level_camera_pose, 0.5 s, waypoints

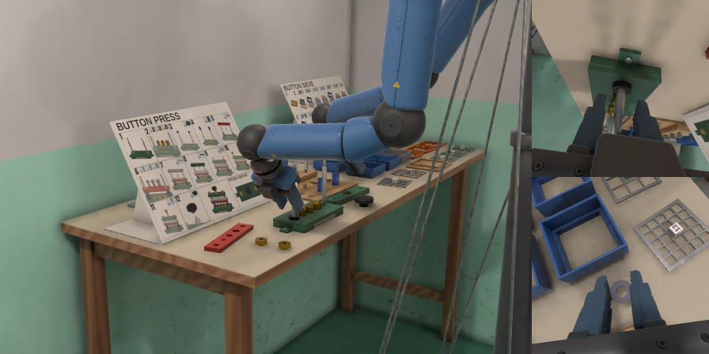R 280 458 1923, 50 77 40, 62 0 -78, 25. L 58 436 1466, 37 77 53, -82 0 57, 35. Base. Camera 502, 0 25 97, 100 0 0
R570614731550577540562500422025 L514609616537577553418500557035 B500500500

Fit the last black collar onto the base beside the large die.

R565604712564577497495500400015 L503602621537577552419500559035
